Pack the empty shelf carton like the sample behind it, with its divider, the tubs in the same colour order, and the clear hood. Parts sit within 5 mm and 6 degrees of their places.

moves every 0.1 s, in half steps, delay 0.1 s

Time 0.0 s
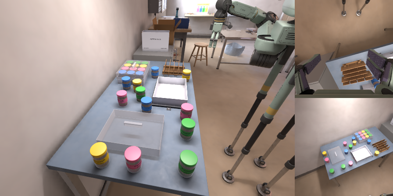C535 R617573516500600500453500412120e703538527

hold
B501502501
B504506505
B508513510
B512520515
B516527519
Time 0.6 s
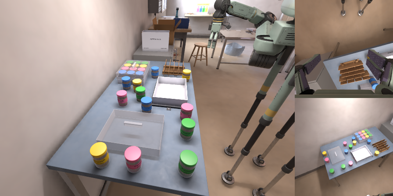C535 R610573511500600500455500411120e696538523

B519532524
B522536527
B523539529
B524542531
B525544533
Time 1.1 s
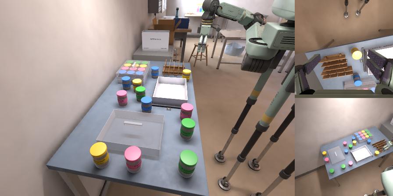C535 R584573488500600500464500407120e668538509

B525543532
B525542531
B524540530
B522537528
B520533525
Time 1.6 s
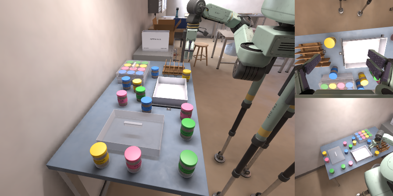C535 R555573457500600500475500403120e638538490

B517528521
B513521516
B509515512
B505509507
hold
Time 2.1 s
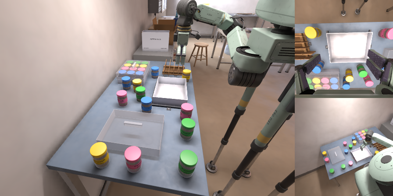C535 R545573444500600500480500402120e624538479

hold
hold
hold
hold
E493500
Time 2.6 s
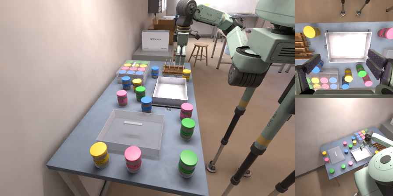C535 R545573445500600500480500402120e624538479

E470501
E438501
E406502
E389502
E391502
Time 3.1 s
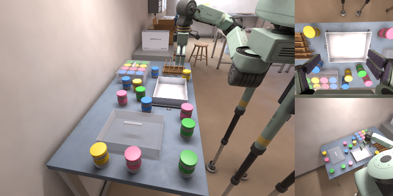C535 R545573445500600500480500402120e624538479

E414502
hold
hold
hold
hold
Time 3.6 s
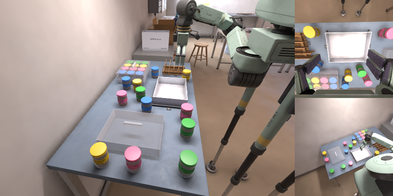C535 R545573445500600500480500402120e624538479

hold
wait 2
R500504516500508500460
R499510533500518500460
R499516552500530500460
R499518565500536500460
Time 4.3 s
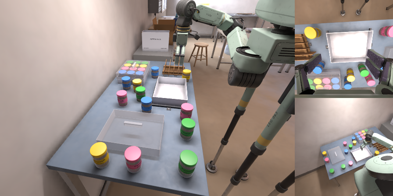C535 R545574449500600500472500404111e626539479

R498520571500540500460e526502495
R498520569500540500460e523498494
R498520571502540499460
R500518568502538499460
R498520571502540501460
